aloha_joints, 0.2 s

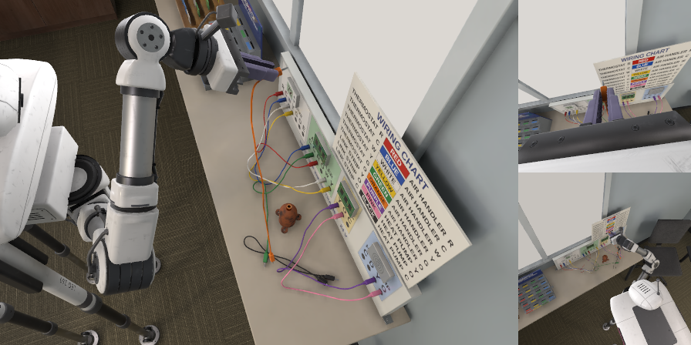R joints 60 120 -33 96 -89 93 41, 685 24 1399, 84 17 -52, 21 -98 0, 11. Torso joints 569. Base. Camera 609 -462 1850, 6 52 -85, 99 -12 0
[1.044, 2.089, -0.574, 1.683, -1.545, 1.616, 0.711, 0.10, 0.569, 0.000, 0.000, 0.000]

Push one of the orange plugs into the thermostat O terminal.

[0.993, 2.093, -0.572, 1.691, -1.573, 1.646, 0.747, 0.00, 0.570, 0.000, 0.000, 0.000]
